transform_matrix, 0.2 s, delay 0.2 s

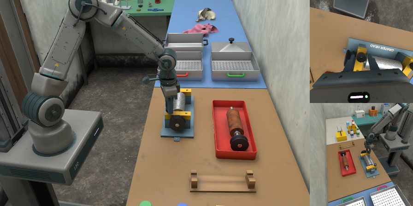R 467 248 960, 1 0 -100, -38 93 -1, 39. Camera 646 -729 1647, -20 81 -55, 98 20 -5
matrix: -0.926 -0.377 0.008 0.467 -0.377 0.926 -0.003 0.248 -0.006 -0.005 -1.000 0.960; gripper: 0.039

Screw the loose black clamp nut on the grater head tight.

matrix: -0.877 -0.480 0.013 0.466 -0.480 0.877 -0.001 0.248 -0.011 -0.007 -1.000 0.961
